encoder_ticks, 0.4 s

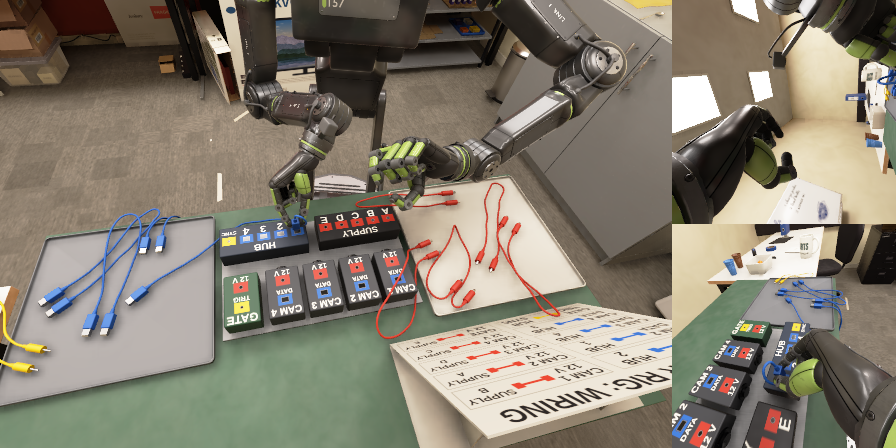R joints 8 3 -40 112 -41 -98 122, 460 -99 90, 64 20 -74, 21 -97 -7, 4, tips 14 33 125, 16 59 126, 7 45 63, -10 43 55, -22 42 50. L joints 54 52 -83 104 -128 -32 135, 513 56 253, 85 -51 -11, 35 71 -61, 14, tips 17 -27 107, 17 -67 108, 6 -43 75, -10 -40 66, -22 -39 60. Torso joints 434. Base. Camera 831 -20 625, -57 1 -82, -5 100 5
2144,2083,1591,3325,1585,938,3431,4,14,33,125,16,59,126,7,45,63,-10,43,55,-22,42,50,2659,2636,1104,3237,597,1687,3582,14,17,-27,107,17,-67,108,6,-43,75,-10,-40,66,-22,-39,60,434,0,0,2048

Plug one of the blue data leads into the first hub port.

2130,2081,1590,3305,1575,960,3462,0,16,52,119,18,41,119,7,45,63,-10,43,56,-21,42,50,2660,2635,1104,3236,596,1687,3583,14,17,-26,107,17,-67,108,6,-43,75,-10,-40,66,-21,-39,60,434,0,0,2048
